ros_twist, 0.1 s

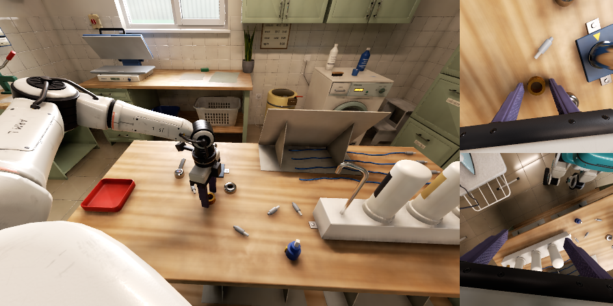R 418 -268 480, 0 0 -100, 0 100 0, 128. L 427 341 21, 0 0 -100, 95 30 0, 58. Head 35 38. Camera 141 50 531, 64 45 -62, 58 -82 0

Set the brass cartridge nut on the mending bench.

right_twist: {linear: {x: 0.000, y: 0.000, z: 0.000}, angular: {x: 0.00, y: 0.00, z: 0.00}}
right_gripper: {position: 0.128}
left_twist: {linear: {x: 0.000, y: 0.000, z: 0.000}, angular: {x: 0.00, y: 0.00, z: 0.00}}
left_gripper: {position: 0.061}
head: {pan: 0.00, tilt: 0.00}
